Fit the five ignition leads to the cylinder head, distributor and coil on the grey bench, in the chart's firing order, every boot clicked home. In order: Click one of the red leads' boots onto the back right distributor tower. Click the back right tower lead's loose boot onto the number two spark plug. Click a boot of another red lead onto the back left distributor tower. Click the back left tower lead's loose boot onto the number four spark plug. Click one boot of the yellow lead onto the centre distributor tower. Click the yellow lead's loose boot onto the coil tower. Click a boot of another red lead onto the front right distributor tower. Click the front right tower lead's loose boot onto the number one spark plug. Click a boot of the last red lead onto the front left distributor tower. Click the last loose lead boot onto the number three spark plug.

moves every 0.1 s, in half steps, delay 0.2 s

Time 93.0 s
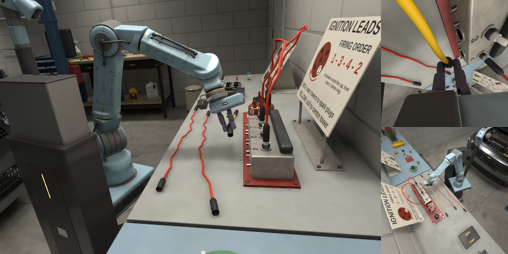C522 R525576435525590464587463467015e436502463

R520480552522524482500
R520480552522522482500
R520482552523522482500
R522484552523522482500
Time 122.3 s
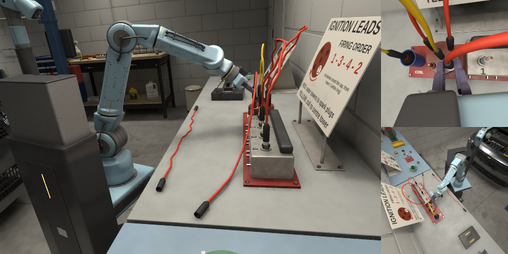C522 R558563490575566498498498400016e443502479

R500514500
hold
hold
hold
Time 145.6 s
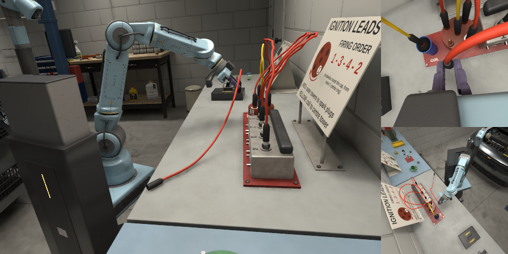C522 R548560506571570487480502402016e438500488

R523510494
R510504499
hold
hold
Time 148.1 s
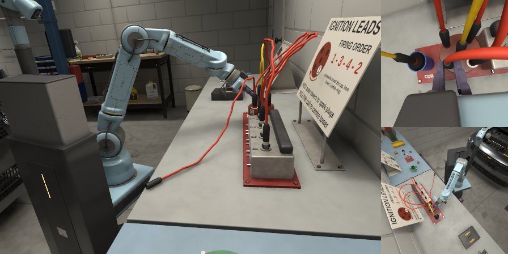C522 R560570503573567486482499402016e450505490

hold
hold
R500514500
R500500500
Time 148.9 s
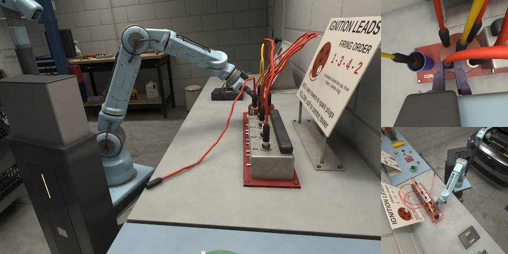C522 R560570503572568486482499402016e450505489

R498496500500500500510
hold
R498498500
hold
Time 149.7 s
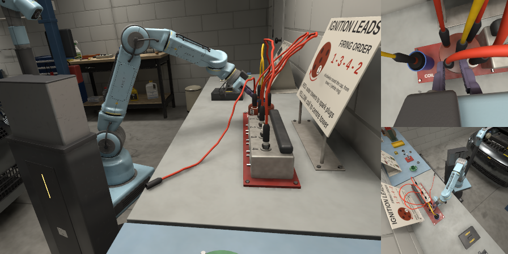C522 R560569503572568486482499402026e450505489

hold
R500502498
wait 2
R478482502500500502503
R452466504500498506500
R426462494495492516500
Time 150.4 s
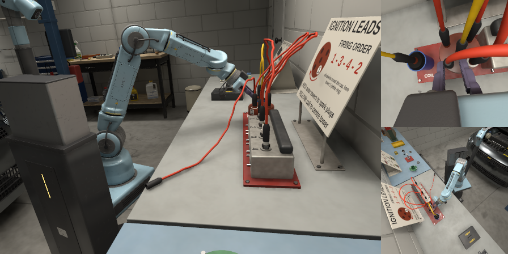C522 R559569503571569486482499402026e448504489

R419480480492486527500
R418490466492484531500
R421498456491484533500
R428506442491484535500
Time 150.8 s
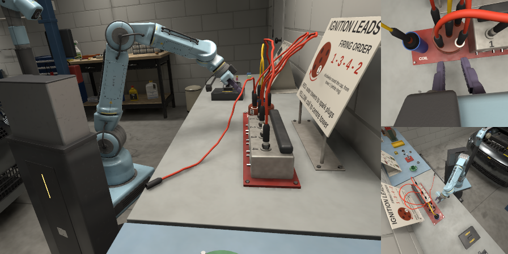C522 R540563497558581488492491401029e435500485

R435512433491484535500
R437516429491484533500
R435516429491484533500
R437516429489486533500
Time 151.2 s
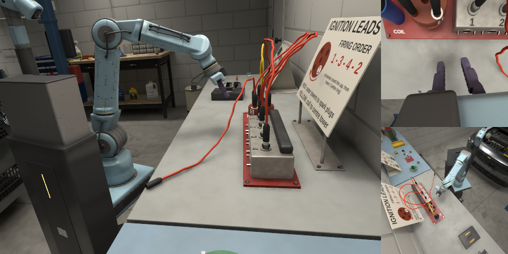C522 R527565485539591488505485401029e428498483

R438516427489486533500
R440516425491484533500
R440516425491484533500
R440518427489486533500
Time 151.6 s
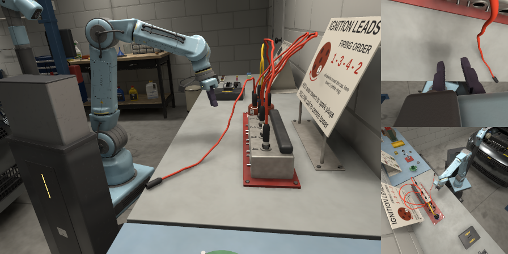C522 R513568469518597485521482404029e425497481

R440518427489486533500
R442516425491484533500
R442518423491484533500
R442518423489486533500e512502479
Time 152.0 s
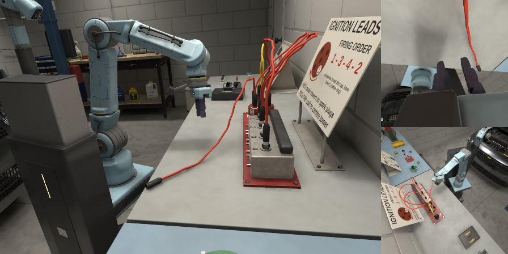C522 R499572453495598479536482408029e425498479

R446518426489486533500
R446518424491484533500
R446520426491484533500
R446518426490486531500
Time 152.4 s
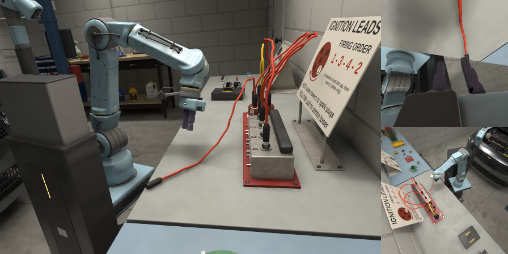C522 R487576436473592471550487414029e428498475

R446518426490484531500
R446518424489484533500
R448518426492486531500
R462522443494490522500
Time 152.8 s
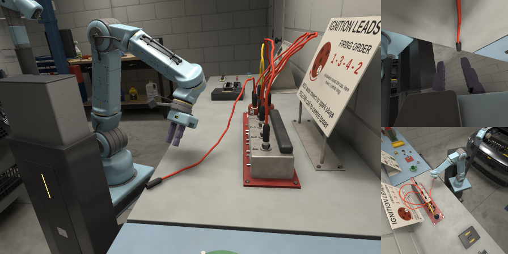C522 R474580419456581461562496422029e432500470

R477526464495494510500
R489518483498498504500
R496508494
R500502498
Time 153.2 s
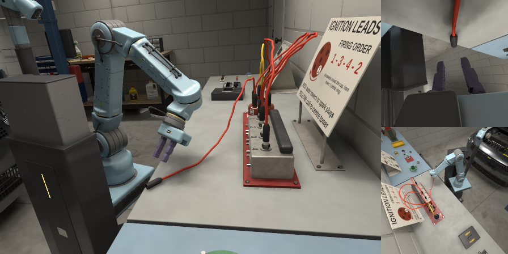C522 R468585410449574456566500425029e436501467

hold
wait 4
R500498502
hold
hold
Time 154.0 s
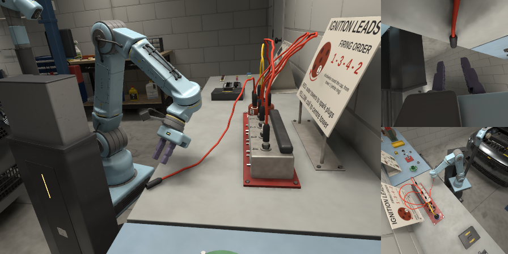C522 R468585410450574456566500425029e436501467

hold
R499530484
R496558470
R492556469e525516466
R488538479e512510473
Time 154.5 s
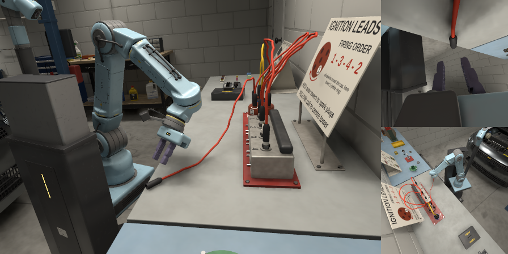C522 R468591407449574456566501425029e439503464

R485530483
R487524487
R491512491
hold
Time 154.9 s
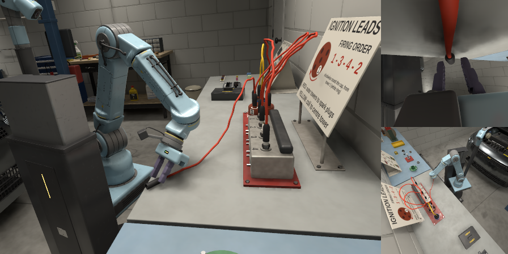C522 R465599403449574456566501425029e442504459

hold
R500500502500500500471
hold
hold
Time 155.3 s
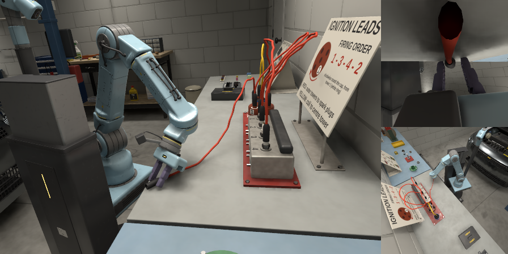C522 R464599403449574456566500425029e442505459

hold
hold
hold
hold
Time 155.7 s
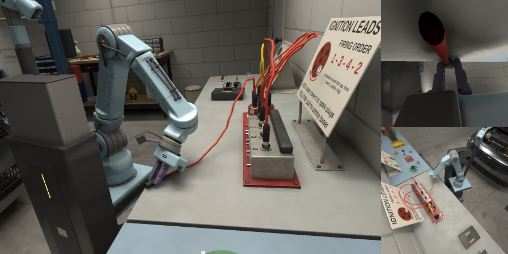C522 R464599403449574456566500425016e442504459

hold
hold
R506476502501504492500
R514454505501508484500
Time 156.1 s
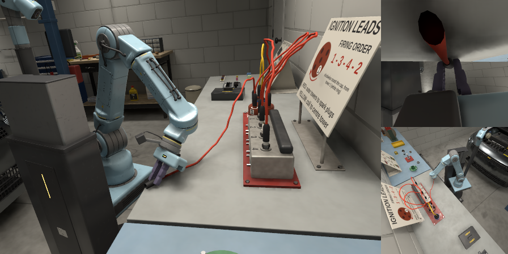C522 R464599403449574456566500425016e442504459

R519446510504512476500
R529448512506516470500
R535450517507518466500
R541458519507518466500
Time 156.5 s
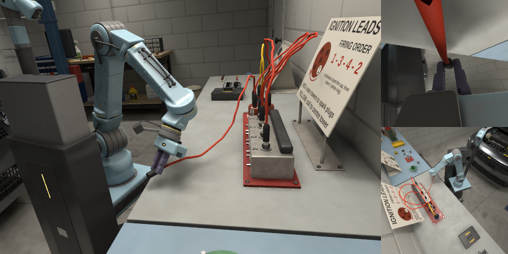C522 R470587405461585463556490418016e434501464

R547464520507516466500
R552466522507516466500
R554468524507518466500
R554470524507518466500
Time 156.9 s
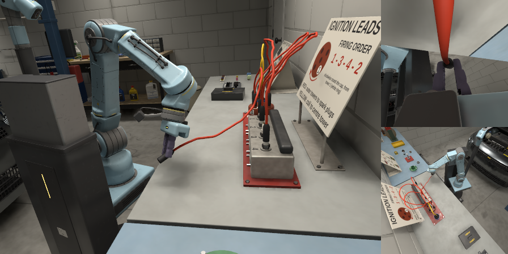C522 R479580409478593471544482412016e429499468

R554470524507518466500
R554470522507518466500
R556472522507518466500
R558472523507518466500
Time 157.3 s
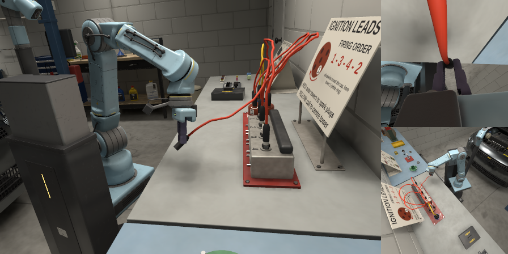C522 R491573414498597477526478406016e427498470

R560476525507516466500
R560478523507516466500
R560480523507518464500
R560482523507518466500
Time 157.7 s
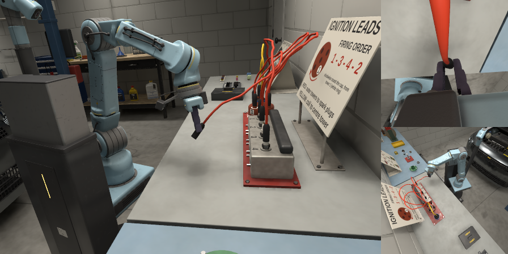C522 R506567420523595481505479402016e426498471

R560482523505518466500
R563484521505518466500
R563486521507518466500
R563488521507516466500
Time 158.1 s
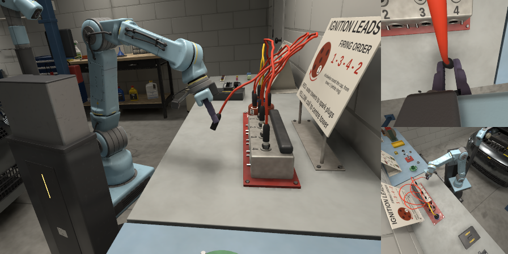C522 R518563424542589480489483402016e426498472

R563486521507516464500
R563484521507518466500
R563486519505518466500
R559488517504516468500
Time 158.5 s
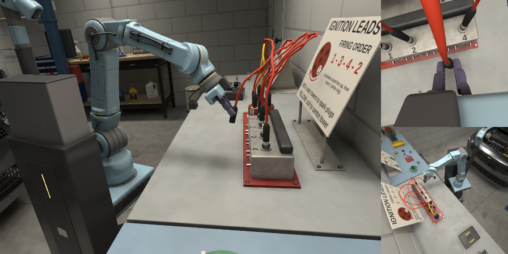C522 R533560429562575477471494404016e429499472

R550498506504510480500
R540508497
R523510494500502498500
R508504497e505504490
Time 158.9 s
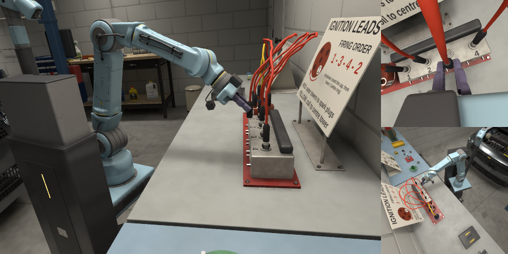C522 R543560430569567474465500406016e435500472

hold
hold
hold
hold
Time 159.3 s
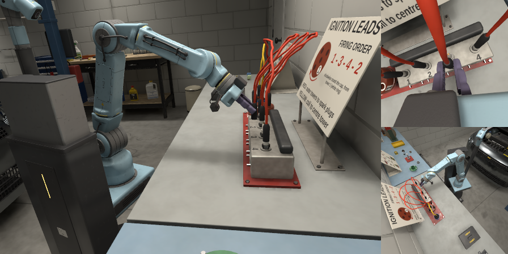C522 R544560430569567474464500407016e436501470

hold
hold
R525502490502500500500
R546504482504498498500
R535514487
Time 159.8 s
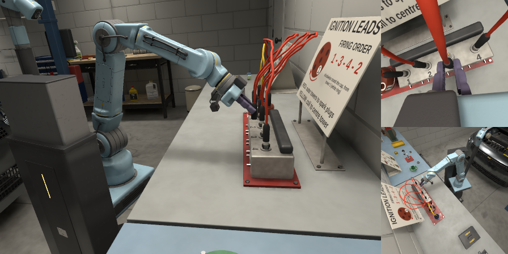C522 R548561428569567475465501406016e437501469

R510516497502500498500
R502522502
R500522500
R498514500
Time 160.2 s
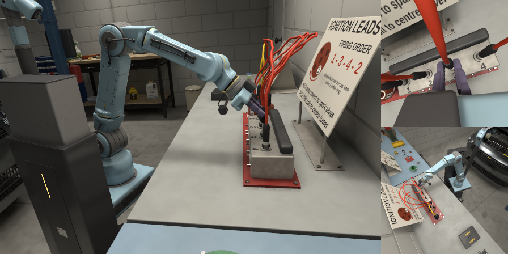C522 R551564427570567476465503406016e442503466

hold
hold
hold
R500518500
R500534500
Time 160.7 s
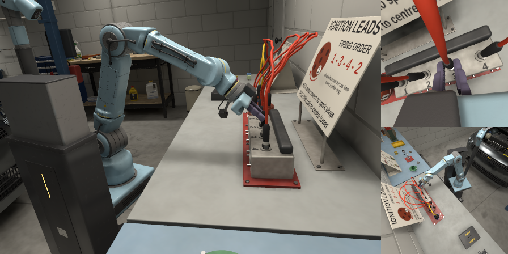C522 R551566427571567476465503406016e442503466

R498540500
R500538500
R500538500
hold
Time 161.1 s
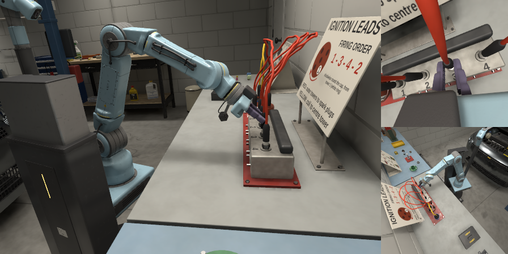C522 R550568427572564475466502406016e443503466

hold
hold
hold
R500514500
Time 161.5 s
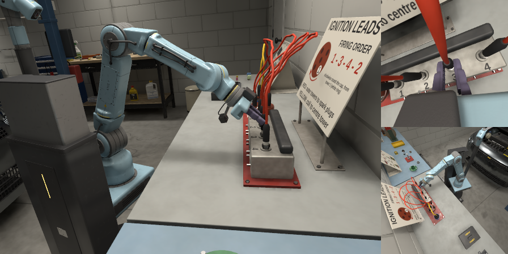C522 R551569427572564475466502406016e443504466

R500502500
R500498500
hold
hold
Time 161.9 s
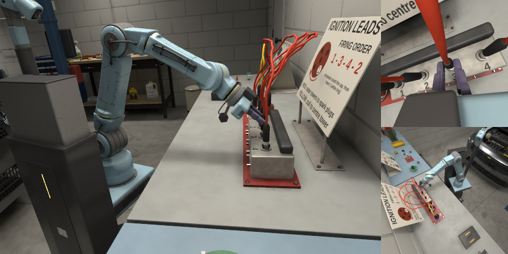C522 R551569427571566476465502406016e443504466

hold
R498498500500500502510
hold
hold
hold
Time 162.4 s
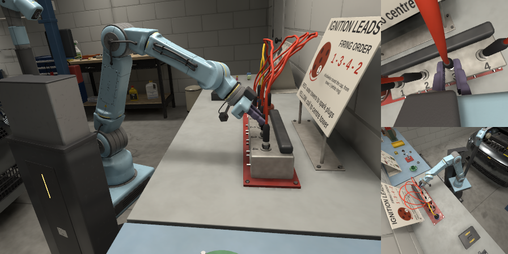C522 R551569427570567476465502406019e443504466

R490490503
R473474512
R450462518500500498524
R430460523
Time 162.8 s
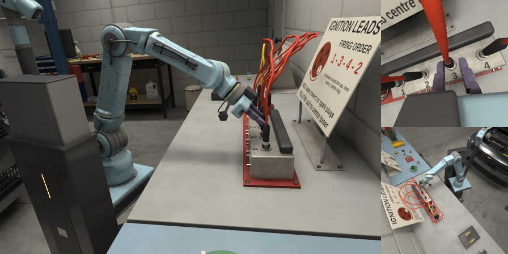C522 R548566428570567476465502406026e440502467

R418460522
R416462522
R416462519
R416462521
